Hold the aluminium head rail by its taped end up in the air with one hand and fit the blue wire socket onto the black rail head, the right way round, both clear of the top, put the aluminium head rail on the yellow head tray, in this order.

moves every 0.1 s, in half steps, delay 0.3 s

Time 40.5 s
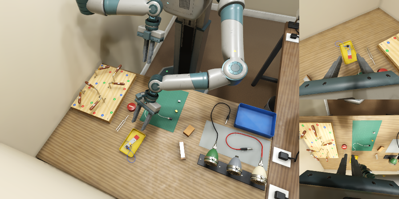C559 R478689426479590462585497447016e412628475 L464732353459581458428500569060e575666385

hold
hold
hold
hold
hold
hold
hold
hold
hold
L501498502
done
